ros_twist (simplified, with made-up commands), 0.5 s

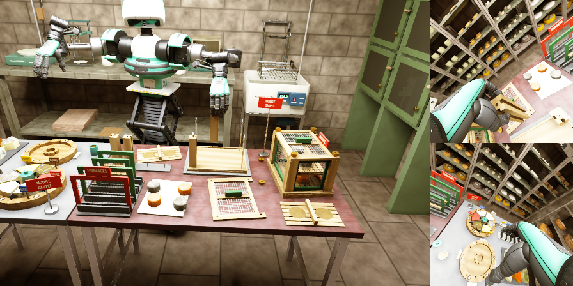R 520 -204 411, 0 0 -100, 100 -1 0, 96, tips 15 -12 123, 21 106 124, 4 106 125, -13 107 122, -28 104 102. L 503 542 322, 0 1 -100, -97 -23 0, 27, tips 15 -25 124, 21 -67 125, 4 -67 125, -12 -62 122, -28 -64 110. Base. Camera 1572 832 766, -85 -23 -47, -27 96 3

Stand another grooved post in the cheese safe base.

right_twist: {linear: {x: 0.000, y: 0.000, z: 0.000}, angular: {x: 0.00, y: 0.00, z: 0.00}}
right_gripper: {position: 0.096}
right_thumb: {thumb_x: 0.000, thumb_y: 0.000, thumb_z: 0.000}
right_index: {index_x: 0.000, index_y: 0.000, index_z: 0.000}
right_middle: {middle_x: 0.000, middle_y: 0.000, middle_z: 0.000}
right_ring: {ring_x: 0.000, ring_y: 0.000, ring_z: 0.000}
right_little: {little_x: 0.000, little_y: 0.000, little_z: 0.000}
left_twist: {linear: {x: -0.115, y: 0.178, z: 0.042}, angular: {x: 0.00, y: 0.00, z: 0.00}}
left_gripper: {position: 0.012}
left_thumb: {thumb_x: 0.000, thumb_y: 0.000, thumb_z: 0.000}
left_index: {index_x: 0.000, index_y: 0.000, index_z: 0.000}
left_middle: {middle_x: 0.000, middle_y: 0.000, middle_z: 0.000}
left_ring: {ring_x: 0.000, ring_y: 0.000, ring_z: 0.000}
left_little: {little_x: 0.000, little_y: 0.000, little_z: 0.000}
cmd_vel: {linear: {x: 0.000, y: 0.000}, angular: {z: 0.000}}
